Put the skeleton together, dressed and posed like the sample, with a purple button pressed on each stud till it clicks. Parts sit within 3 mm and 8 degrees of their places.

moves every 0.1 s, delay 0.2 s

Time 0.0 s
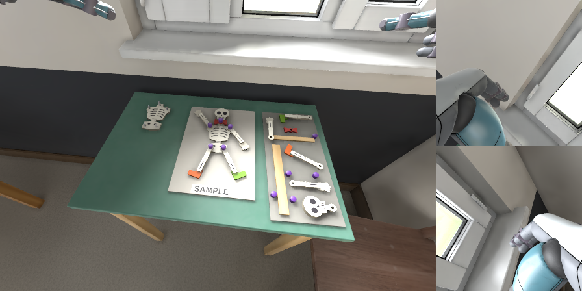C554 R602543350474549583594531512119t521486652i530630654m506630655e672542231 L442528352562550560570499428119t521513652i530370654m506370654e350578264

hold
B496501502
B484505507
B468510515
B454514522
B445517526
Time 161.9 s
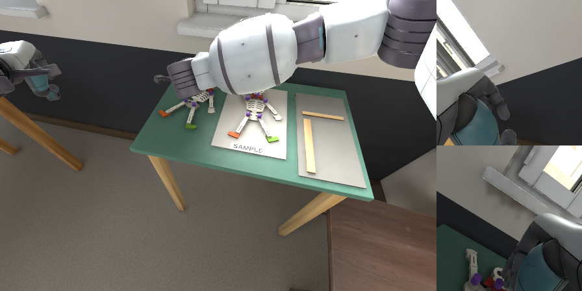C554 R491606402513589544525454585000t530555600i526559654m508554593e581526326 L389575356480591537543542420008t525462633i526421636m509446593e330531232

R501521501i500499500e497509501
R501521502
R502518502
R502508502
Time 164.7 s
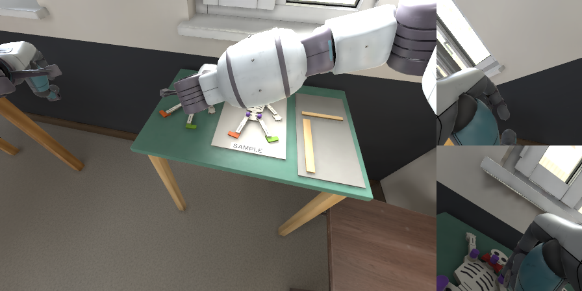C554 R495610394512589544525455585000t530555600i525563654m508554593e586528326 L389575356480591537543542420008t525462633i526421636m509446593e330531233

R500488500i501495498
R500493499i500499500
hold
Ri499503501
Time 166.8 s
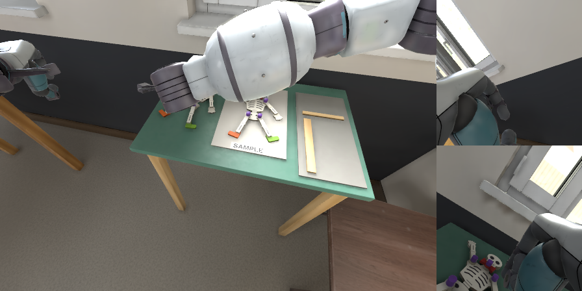C554 R488594376512590543525455586000t530555600i526560654m508554593e583518325 L389574355480591537543542420008t525462633i526421636m509446593e330531232

R488499474e484501503
R494502485e492503502 Le500504500
hold
hold
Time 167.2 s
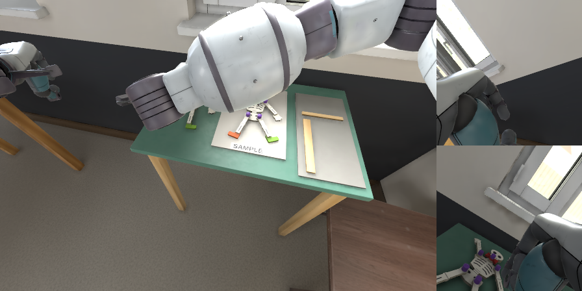C554 R482593363512590543525456586000t530555600i526560654m508554593e577519327 L389575356480591537543542420008t525462633i526421636m509446593e330530232

hold
hold
Rt499500502i500503501
Rt498498521i499516504m500501512
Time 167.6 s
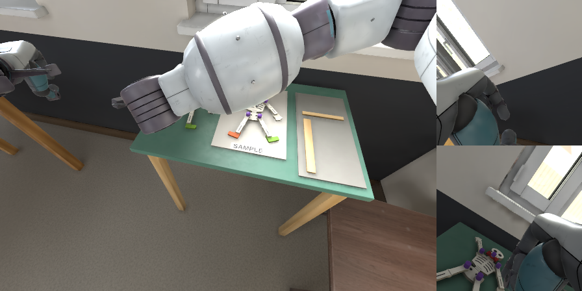C554 R481592362512590542525456586000t530555600i526560654m508554593e576518327 L389575356480591537543542420008t525462633i526421636m509446593e330531232

Rt495477546i497538505m498516540
Rt492449550i501559500m497553557
Rt494436532i503547498m498570547
Rt497454510i506528497m499561522
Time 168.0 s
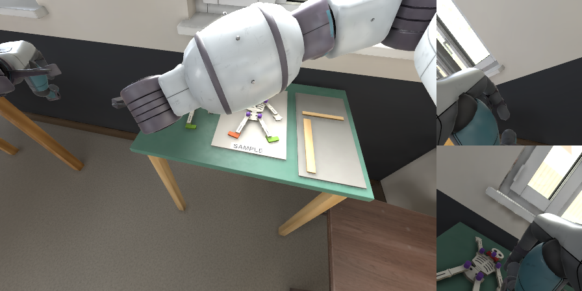C554 R481593362512590542525456586005t527546633i524585659m507559620e576518327 L389575356480591537543542420008t525462633i526421636m509446593e330531232

Rt499476498i504515496m501530503
Rt500491498m500511500
Rm500504500
Ri501506498
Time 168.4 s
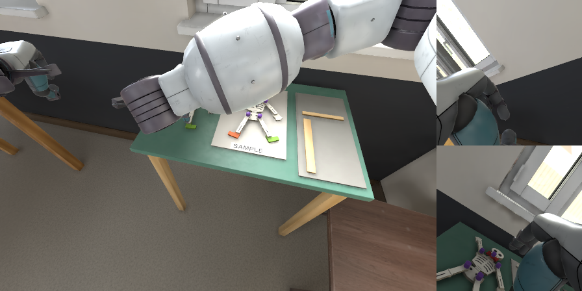C554 R481593362512590542525456586115t522490653i529624655m506627654e576518327 L389575356480591537543542420008t525462633i526421636m509446593e330531232

hold
hold
hold
hold
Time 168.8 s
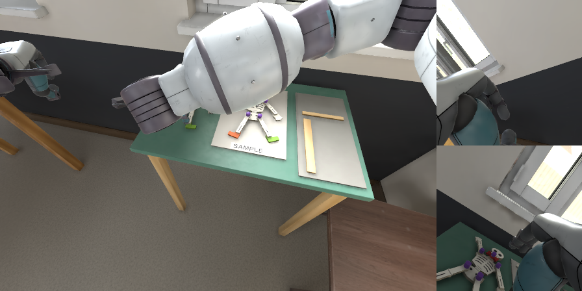C554 R481593362512590542525456586119t522487652i530626655m506630655e576518327 L389575356480591537543542420008t525462633i526421636m509446593e330531232

hold
hold
hold
hold
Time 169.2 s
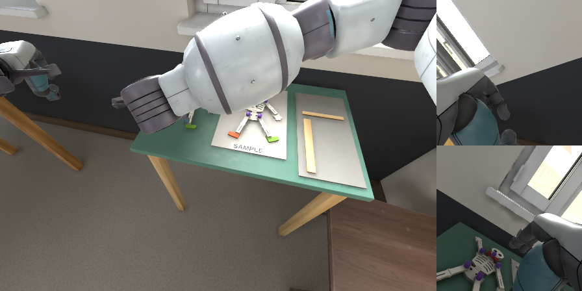C554 R481593362512590542525456586119t522486652i530626655m506630655e576518327 L389575356480591537543542420008t525462633i526421636m509446593e330531232

hold
hold
hold
hold
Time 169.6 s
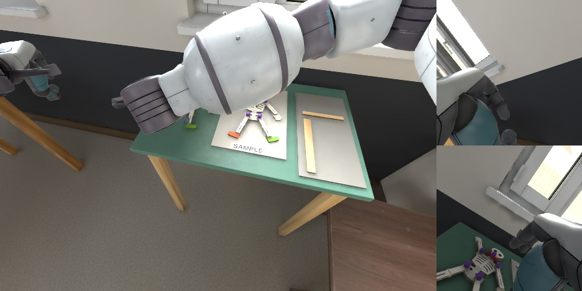C554 R481593362512590542525456586119t522486652i530626655m506630655e576518327 L389575356480591537543542420008t525462633i526421636m509446593e330531232

done
